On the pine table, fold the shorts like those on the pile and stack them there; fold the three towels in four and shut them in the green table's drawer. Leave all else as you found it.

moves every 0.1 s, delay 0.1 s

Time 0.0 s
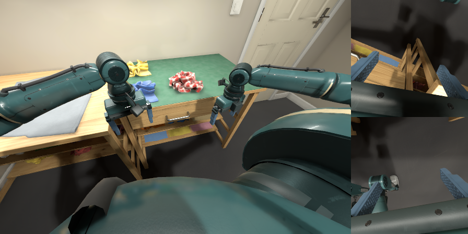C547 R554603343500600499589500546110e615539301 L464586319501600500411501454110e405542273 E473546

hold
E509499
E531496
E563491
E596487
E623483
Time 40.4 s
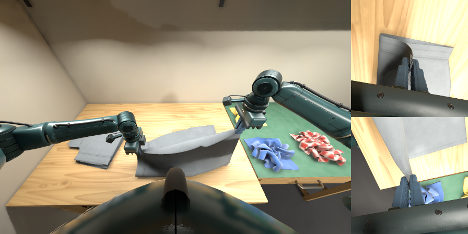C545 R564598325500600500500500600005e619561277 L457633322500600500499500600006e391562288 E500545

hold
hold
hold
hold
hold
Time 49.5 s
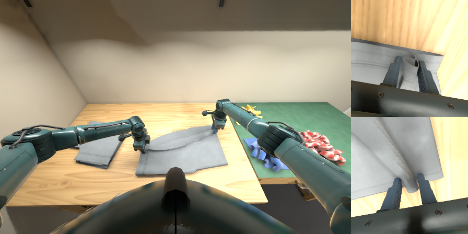C545 R562654371500600502500498600030e578577300 L457654339500600500499500600031e403572293 E500545

R500497511505500499500 L500497512
R500498513506500499500 L500497513
R499498514506500500500 L500498514
R499498514506500500500 L500499514
R500498514507500500500 L500499514
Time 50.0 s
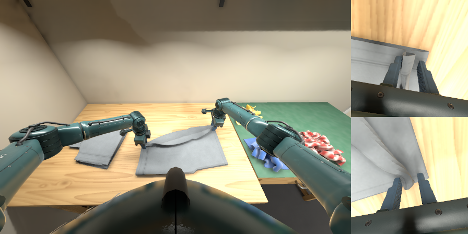C545 R562653378500599513500487599030e576576301 L457653346500600500499500600031e407571296 E500545

R500499513507500500500 L499499514
R500500514506500500500 L500499514
R500499514506500500500 L500499514
R500499513506500500500 L500499514e510496507
R500500510505500500500 L500500510
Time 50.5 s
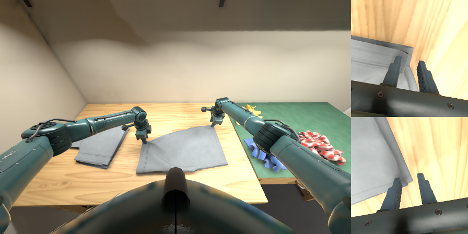C545 R562652386500597525500475597030e573575302 L457652354500600500499500600031e412571299 E500545

R499500507503500500500 L500500506
R500500503
hold
hold
hold
R498496496498503500500 L501496500500503500500
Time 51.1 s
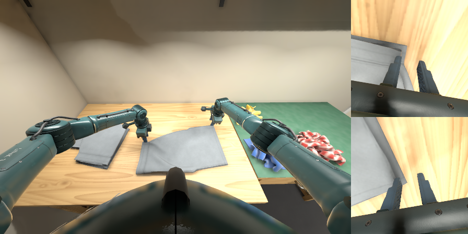C545 R562652388500596528500472596030e572575302 L457652355500600500499500600031e413570300 E500545

R495491491495506501504 L504491499500507500504
R492485486492509502500 L507485498500510500500
R491481483491512502504 L509483497500512500507
R490481480490513502500 L511483497500513500500
R489484479489513502500e506493502 L512484497500513500508
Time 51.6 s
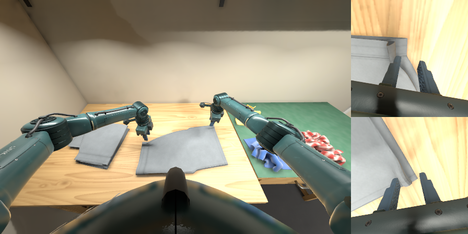C545 R557644380501599513519487597038e577574302 L461644354500600501519499598038e412567301 E500545

R487488478489513502500 L513489497499513500500
R486493477490513502504 L514494497500513500500
R487497477494515501500 L515497497500515500500
R487499477498516501500 L516499497500516500504
R486500477500516501500 L517500497500516500500
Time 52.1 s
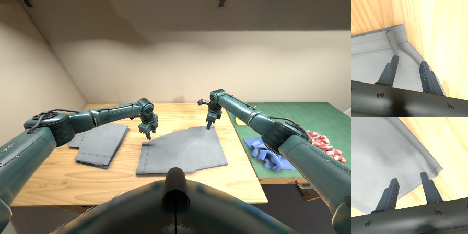C545 R550640367500600500545500589042e582575299 L469641352500600500545500589044e415566303 E500545

R486501477500517500504 L518500497500516500500
R485501476499517500500 L518500497500516500500
R485500475499516500500 L519500497500516500503
R485500474500517500500 L521500497500516500500
R484501473500517500503 L522500497500516500500e517497506
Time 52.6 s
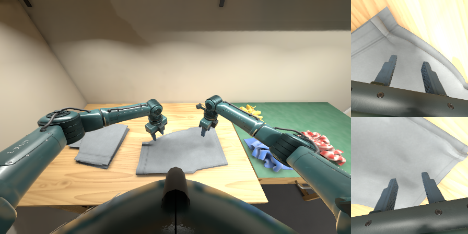C545 R542640353500600500571499570046e587581293 L479641350500600501571500571047e422566305 E500545

R483501472500516500500 L523500498500517500500
R483500472499516501500 L524500498500517500503
R483500471499517501500 L525500497499516500500
R482500470500517500503 L526500497500516500500
R482501469500517500500 L527500497500516500500
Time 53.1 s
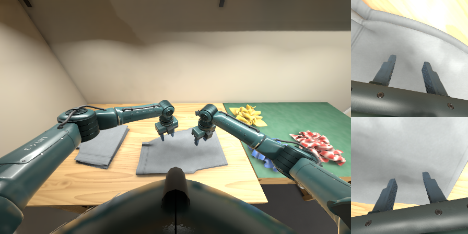C545 R532641337500600501590500544052e588588287 L493641349500600500589500545050e433566307 E500545

R481501468499517500500 L528500497500516500504
R481500467499517500500 L529500497500516500500
R481500466500516500504e496512490 L530500497500516500500
R480500466500516500500 L531499497500516500500
R480501467500516500500 L530499498500516500500
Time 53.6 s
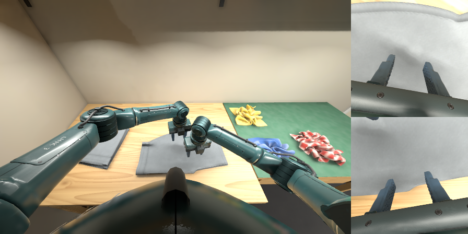C545 R522640319500600500599500514056e586595281 L510641347500600500599500515054e449566308 E500545

R485501474499512500500 L523500499500512499500
R491500483499507500500 L514500499501507499503
R495500492500504500500 L507500500501503500500
hold
L500500500
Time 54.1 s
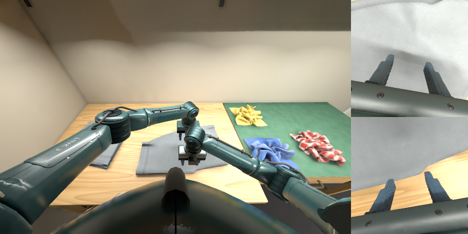C545 R517641310500600500600500500056e583599277 L517641346500600500600500502057e456566307 E500545

hold
hold
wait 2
B499503500
B499507500
B500513500
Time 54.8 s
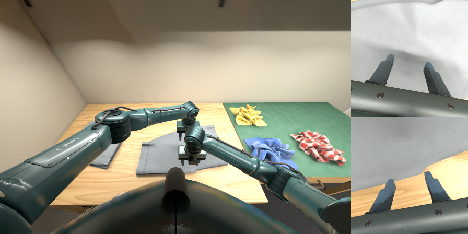C545 R517641310500600500600500500056e582599277 L517641346500600500600500502057e455566306 E500545

B500518501
B500522501
B500526501
B500529501
B500532501
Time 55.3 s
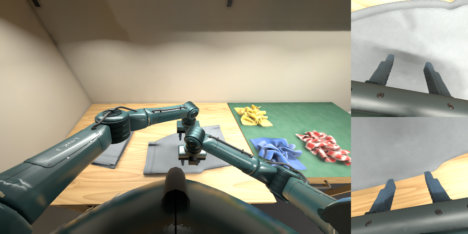C545 R517641310500600500600500500056e581599278 L517641346500600500600500502057e454566307 E500545

B500534501
B500535501
B500536501
B500535501
B500534501
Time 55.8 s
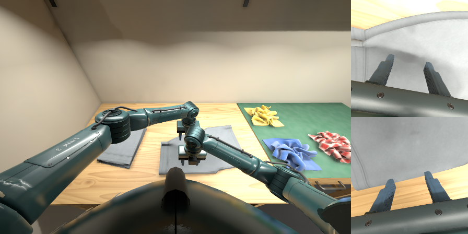C545 R517641310500600500600500500056e581599278 L517641346500600500600500502057e453566307 E500545

B500532501
B500530500
B500527500
B500523501
B499518501
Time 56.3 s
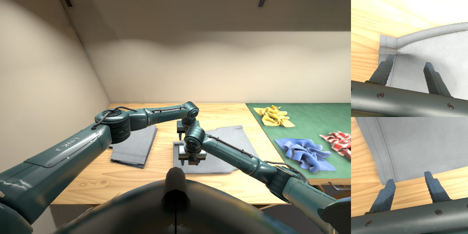C545 R517641310501600500600499500056e582599278 L517641346500600500600500502057e454566307 E500545

B499513500
B500509500
hold
hold
hold
